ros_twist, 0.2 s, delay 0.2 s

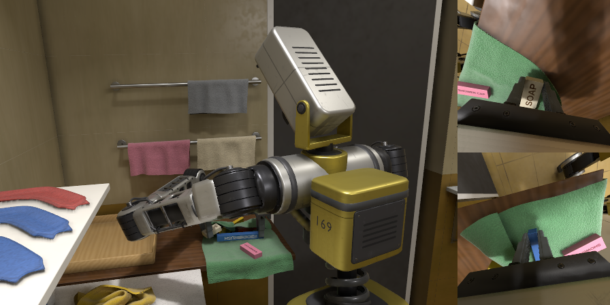R 404 -42 25, 1 1 -100, -96 27 -1, 17. L 459 143 46, 2 -17 -98, 99 15 0, 35. Base. Camera -528 501 571, 89 -41 -23, -42 -91 -3

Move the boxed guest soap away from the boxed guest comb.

right_twist: {linear: {x: 0.000, y: 0.000, z: 0.000}, angular: {x: 0.00, y: 0.00, z: 0.00}}
right_gripper: {position: 0.032}
left_twist: {linear: {x: 0.000, y: 0.000, z: 0.000}, angular: {x: 0.00, y: 0.00, z: 0.00}}
left_gripper: {position: 0.029}
cmd_vel: {linear: {x: 0.000, y: 0.000}, angular: {z: 0.00}}
